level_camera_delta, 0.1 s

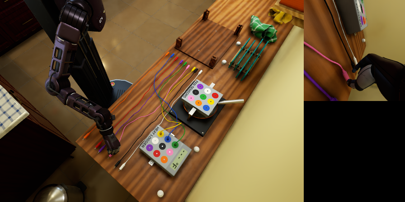R -217 907 186, -34 84 -42, 78 0 -62, 11, tips 12 22 104, 12 56 106, 6 36 62, -8 34 55, -18 33 50. Base. Camera 942, -1 89 46, 100 2 0

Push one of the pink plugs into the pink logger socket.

R501494501495501504496t500503500i500497499m500500499r500500500l499500499 B500500500
